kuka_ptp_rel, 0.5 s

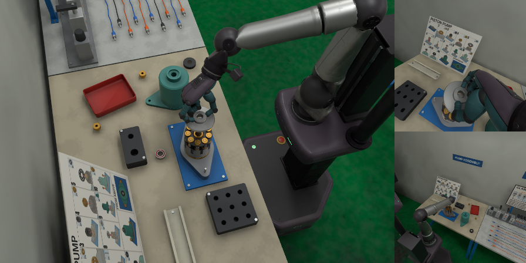R joints -18 -2 -28 107 37 48 -29, 482 43 1076, -6 37 -93, 99 12 -2, 21, tips 17 22 107, 17 71 108, 6 45 62, -10 43 56, -22 42 51. Torso joints 595. Base. Camera 686 576 2022, -17 -46 -87, -96 28 4

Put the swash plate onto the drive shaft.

PTP_REL {A1 0.50, A2 2.17, A3 -0.25, A4 3.63, A5 4.80, A6 -3.50, A7 -5.94}
GRIP(6.6)
SET_thumb({thumb_x 1.1, thumb_y 0.1, thumb_z -0.1})
